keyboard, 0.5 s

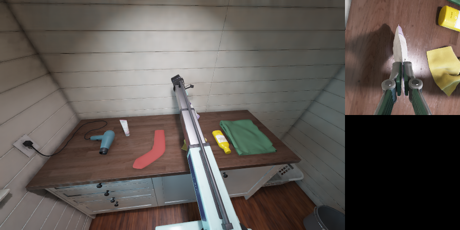R 139 526 851, 47 88 -12, 32 -30 -90, 3. Base. Head -6 37. Camera 734, 0 60 80, 100 0 0

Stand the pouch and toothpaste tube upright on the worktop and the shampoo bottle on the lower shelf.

> d30 r7 s1 i5 e15 j13 x3
